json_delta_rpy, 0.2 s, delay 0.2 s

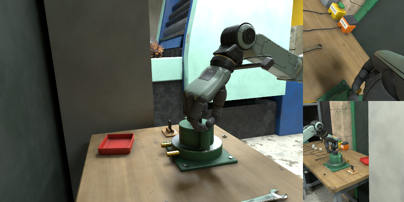R 690 154 916, 4 -10 -99, 91 42 0, 0, tips 22 42 129, 24 69 130, 8 52 81, -13 50 72. Camera 896 643 1110, -14 -97 -21, -99 15 -5

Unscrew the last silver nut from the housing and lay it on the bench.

{"arm": {"position": {"x": 1.2, "y": 0.6, "z": 0.2}, "rotation": {"roll": 0.5, "pitch": -0.1, "yaw": 5.8}, "thumb": {"thumb_x": 0.0, "thumb_y": -3.8, "thumb_z": 1.2}, "index": {"index_x": 0.0, "index_y": 3.2, "index_z": 1.1}, "middle": {"middle_x": 0.0, "middle_y": -1.2, "middle_z": 0.2}}}
